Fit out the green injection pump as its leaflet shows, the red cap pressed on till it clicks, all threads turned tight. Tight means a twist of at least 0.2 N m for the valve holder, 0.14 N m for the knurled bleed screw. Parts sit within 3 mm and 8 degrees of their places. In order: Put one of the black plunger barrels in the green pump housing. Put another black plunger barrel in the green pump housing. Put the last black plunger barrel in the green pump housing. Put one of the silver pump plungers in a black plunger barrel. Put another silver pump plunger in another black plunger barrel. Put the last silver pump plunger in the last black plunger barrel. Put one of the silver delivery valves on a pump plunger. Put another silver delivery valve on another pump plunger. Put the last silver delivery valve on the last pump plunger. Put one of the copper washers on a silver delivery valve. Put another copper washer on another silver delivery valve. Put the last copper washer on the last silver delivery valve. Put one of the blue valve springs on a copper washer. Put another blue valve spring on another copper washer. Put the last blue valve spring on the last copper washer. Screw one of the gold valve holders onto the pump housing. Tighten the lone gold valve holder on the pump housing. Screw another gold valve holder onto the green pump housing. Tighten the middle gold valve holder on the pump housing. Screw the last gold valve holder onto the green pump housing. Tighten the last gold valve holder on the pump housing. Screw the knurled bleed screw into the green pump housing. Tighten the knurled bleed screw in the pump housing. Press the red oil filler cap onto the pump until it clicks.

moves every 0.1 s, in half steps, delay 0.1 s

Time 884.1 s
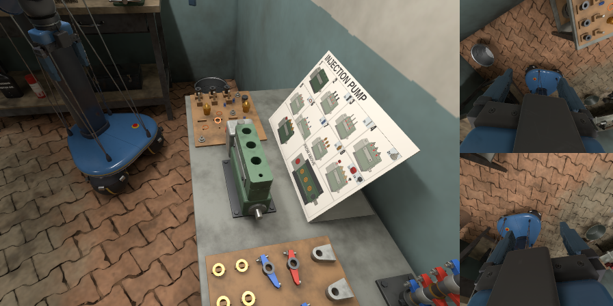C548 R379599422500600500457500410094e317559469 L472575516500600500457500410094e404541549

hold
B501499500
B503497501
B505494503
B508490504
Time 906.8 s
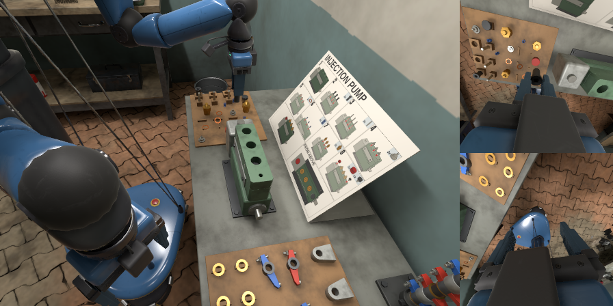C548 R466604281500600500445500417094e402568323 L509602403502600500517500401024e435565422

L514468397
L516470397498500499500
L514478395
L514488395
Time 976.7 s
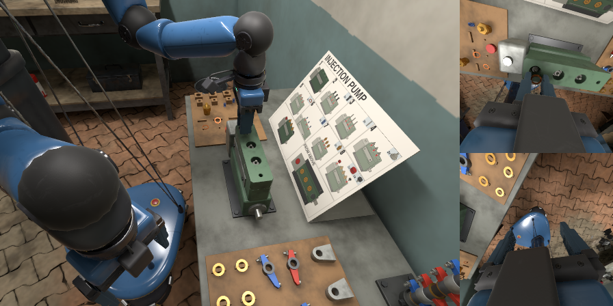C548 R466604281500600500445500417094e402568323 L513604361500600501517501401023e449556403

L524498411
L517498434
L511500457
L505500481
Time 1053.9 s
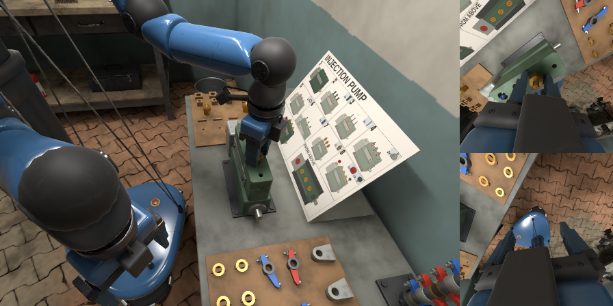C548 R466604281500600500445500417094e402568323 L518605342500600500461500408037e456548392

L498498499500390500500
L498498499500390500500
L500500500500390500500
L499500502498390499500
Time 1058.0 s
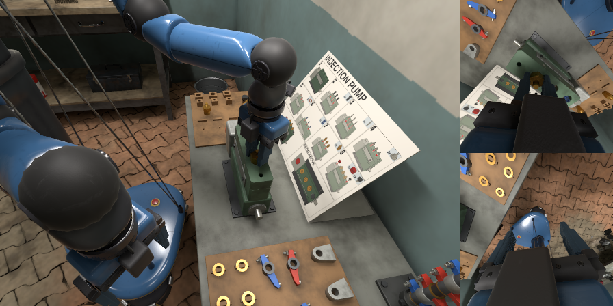C548 R466604281500600500445500417094e402568323 L518605342500600500454500589027e456548392

L498500499500610500500
L498500499500604500500
L498500499500592500500
L498500499500566500500
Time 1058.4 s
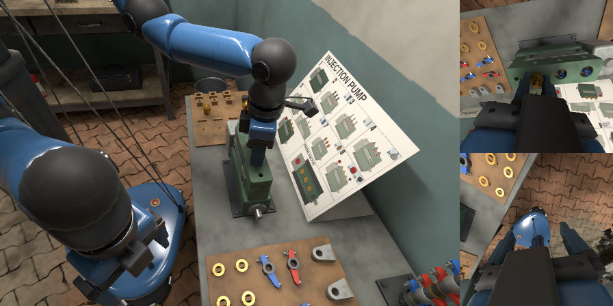C548 R466604281500600500445500417094e402568323 L518605342500600500530500596027e456548392

L498500499500530500500
L498500499500508500500
hold
hold
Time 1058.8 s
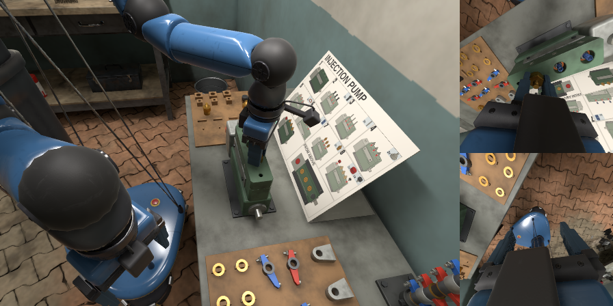C548 R466604281500600500445500417094e402568323 L518605342500600500543500590027e456548392

L498500499500498500510
hold
hold
hold
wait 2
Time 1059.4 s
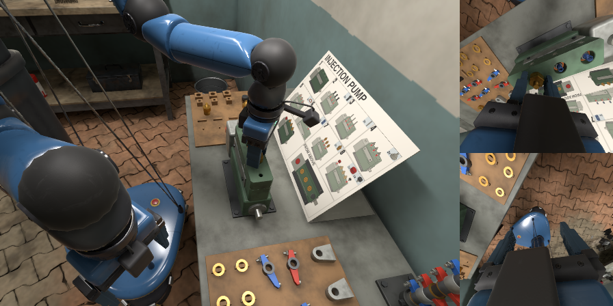C548 R466604281500600500445500417094e402568323 L518605342500600500542500591037e456548392

L502500501500482500500
L502500501500448500500
L500498500500418500500
L500498500500400500500
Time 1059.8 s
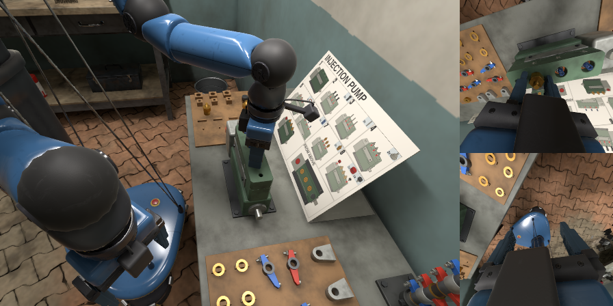C548 R466604281500600500445500417094e402568323 L518605342500600500508500600037e456548392

L499500502500394500500
L499500502500390500500
L500500500500390500500
L500498500500390500500
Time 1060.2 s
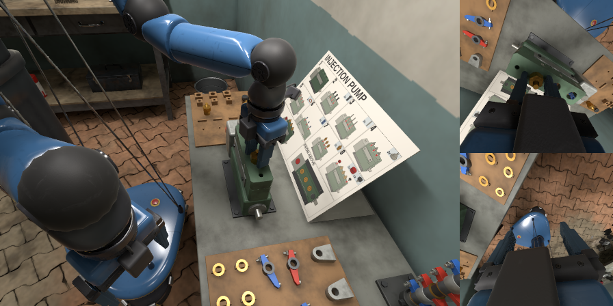C548 R466604281500600500445500417094e402568323 L518605342500600500432500574037e456548392

L500498500500390500500
L500500500500390500500
L498500499500390500500
L498500499500390500500
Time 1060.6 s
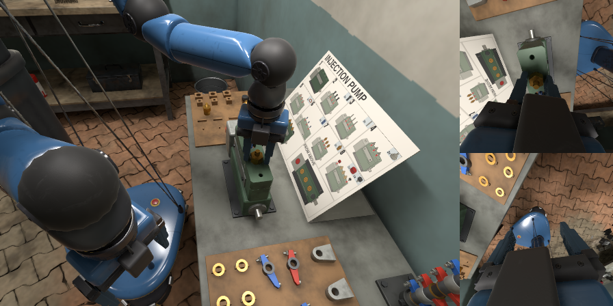C548 R466604281500600500445500417094e402568323 L518605342500600500400500499037e456548392

L500500500500390500500
L500500500500390500500
L500498500500390500500
L500498500500390500500
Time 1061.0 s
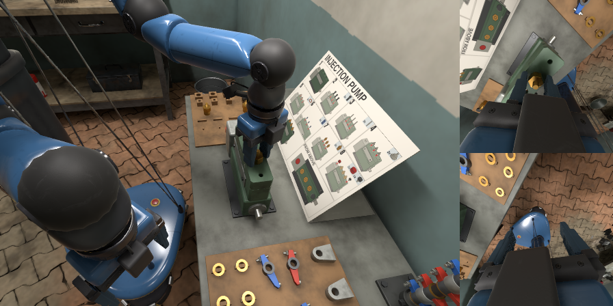C548 R466604281500600500445500417094e402568323 L518605342500600500434500425037e456548392

L500500500500390500500
L499500502500390500500
L499498502500390500500
L500500500500390500500
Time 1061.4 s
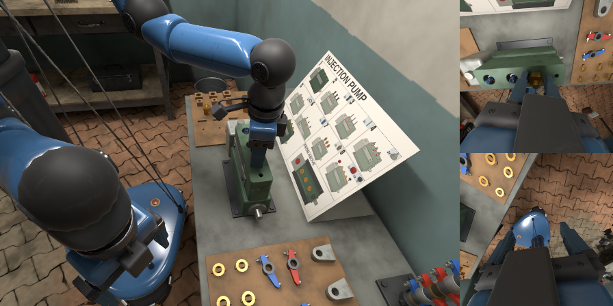C548 R466604281500600500445500417094e402568323 L518605342500600501522501402037e456548392

L500500500498390499500
L500500500498390499500
L500500500500390500500
L500498500500390500500
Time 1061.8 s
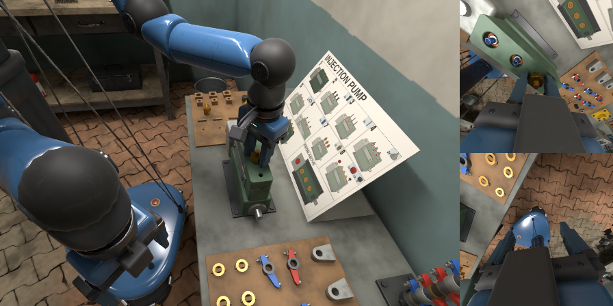C548 R466604281500600500445500417094e402568323 L518605342500600500582500442037e456548392

L500498500500396500500
L500500500500408500500
L500500500500434500500
L498500499500470500500
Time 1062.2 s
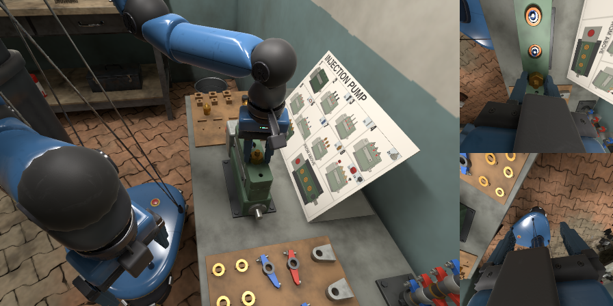C548 R466604281500600500445500417094e402568323 L518605342500600500600500505037e456548392

hold
L499498502500500500500
L499498502500500500482
L500500500
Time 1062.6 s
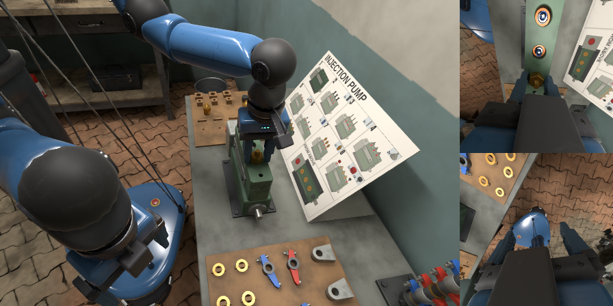C548 R466604281500600500445500417094e402568323 L518605342500600500600500509037e456548392

hold
hold
hold
hold
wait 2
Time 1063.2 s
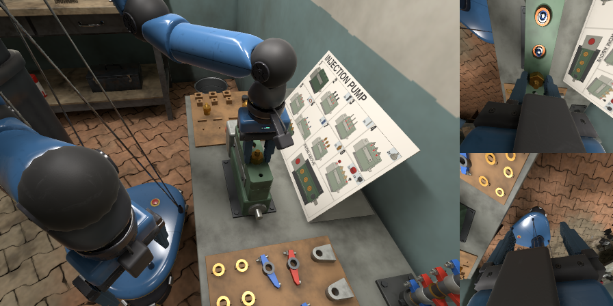C548 R466604281500600500445500417094e402568323 L518605342500600500600500509027e456548392

hold
hold
L500500500500516500500
L500500500500546500500
L500500500500576500500
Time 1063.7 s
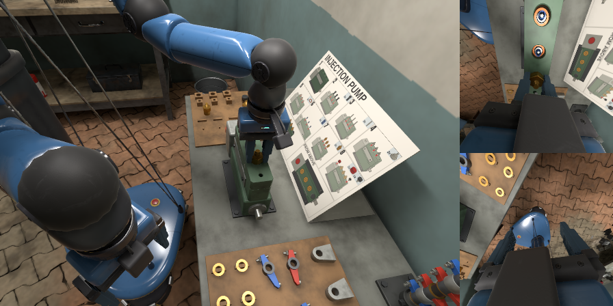C548 R466604281500600500445500417094e402568323 L518605342500600500600500493027e456548392

L500500500500596500500
L500500500500606500500
L500500500500610500500
L500500500500610500500
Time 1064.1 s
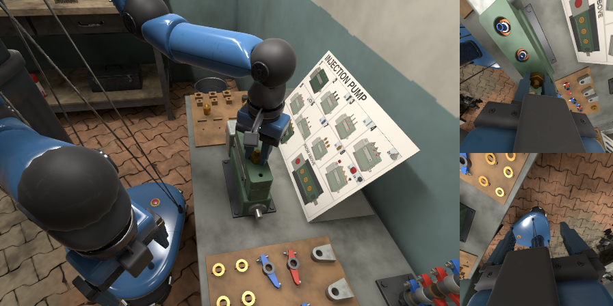C548 R466604281500600500445500417094e402568323 L518605342500600500573500432027e456548392

L500500500500610500500
L500500500500610500500
L500500500500610500500
L500500500500610500500
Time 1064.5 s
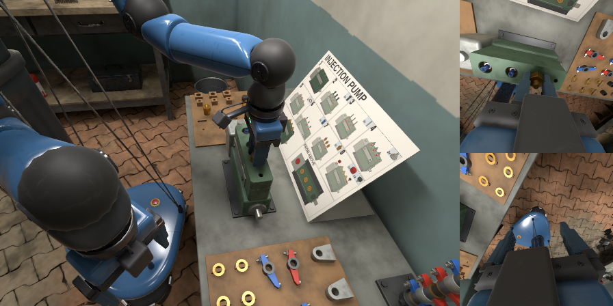C548 R466604281500600500445500417094e402568323 L518605342500600500488500401027e456548392

L500500500500610500500
L500500500500610500500
L500500500500610500500
L500500500500610500500
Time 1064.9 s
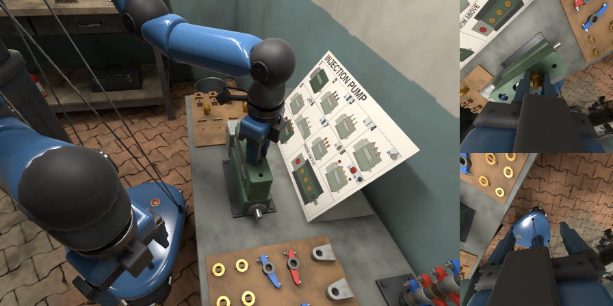C548 R466604281500600500445500417094e402568323 L518605342500600500425500434027e456548393

L500500500500610500500
L500500500500610500500
L500500500500612500500
L498500499500610500500
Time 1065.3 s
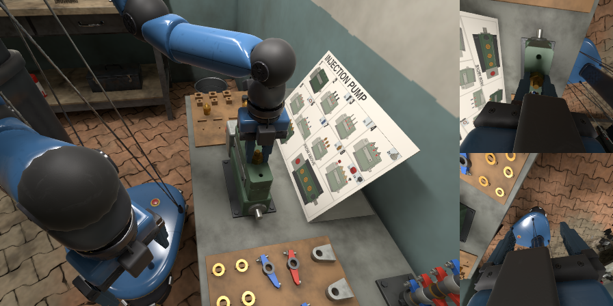C548 R466604281500600500445500417094e402568323 L518606342500600500401500512027e456548393

L498500499500610500500
L498500499500602500500
L498500499500588500500
L498500499500574500500
